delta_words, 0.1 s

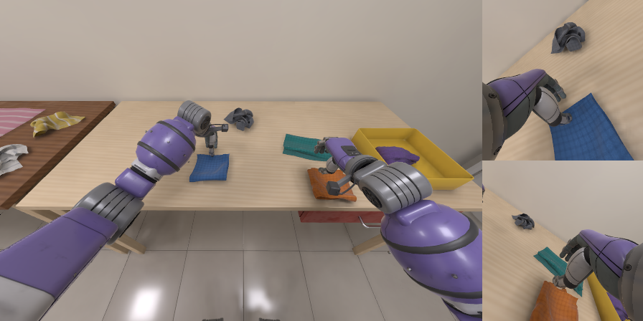R 242 363 330, 0 90 44, 0 -44 90, 44, tips 14 17 124, 21 76 125, 4 76 125, -12 77 122. L -113 453 469, 0 99 -11, 0 -11 -99, 37, tips 15 -21 124, 21 -73 125, 4 -73 125, -13 -73 122. Base. Head 0 48. Camera 1292, 0 74 67, 100 0 0

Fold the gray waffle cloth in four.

R right 0 open 1t500500500i500500500m500500500r500500500 L up 22 away 1 tipaway 3 open 9t500504500i500496500m500496500r500495500 B500500500
